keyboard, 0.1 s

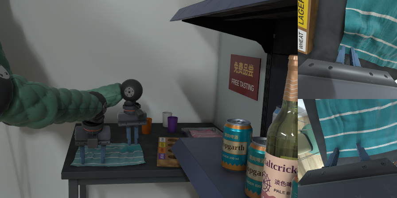R -177 412 1113, -5 95 29, 99 0 16, 54. L -53 414 1323, 5 100 0, -99 5 -16, 15. Base. Camera 1228, 0 18 98, 100 -3 0

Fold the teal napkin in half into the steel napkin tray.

L> a1 w3
